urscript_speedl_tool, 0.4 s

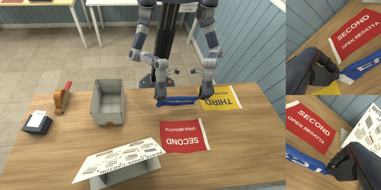R 152 800 490, 0 100 0, 6 0 -100, 0, tips 16 40 125, 21 53 126, 2 48 124, -13 47 121, -28 49 109. L 423 799 505, 0 100 0, -5 0 100, 0, tips 15 -40 125, 22 -52 126, 6 -49 125, -13 -47 121, -27 -49 109. Base. Camera 1745, 3 84 54, 100 -3 0

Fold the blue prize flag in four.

speedl(in_tool([-0.003, -0.038, 0.084, 0.00, 0.00, 0.00]), a=5) # right
rq_move(255) # right
set_thumb([0.000, 0.000, 0.000]) # right
set_index([0.000, 0.000, 0.000]) # right
set_middle([0.000, 0.000, 0.000]) # right
set_ring([0.000, 0.000, 0.000]) # right
set_little([0.000, 0.000, 0.000]) # right
speedl(in_tool([-0.002, 0.038, 0.087, 0.00, 0.00, 0.00]), a=5) # left
rq_move(255) # left
set_thumb([0.000, 0.000, 0.000]) # left
set_index([0.000, 0.000, 0.000]) # left
set_middle([0.000, 0.000, 0.000]) # left
set_ring([0.000, 0.000, 0.000]) # left
set_little([0.000, 0.000, 0.000]) # left
set_base([0.000, 0.000, 0.000])
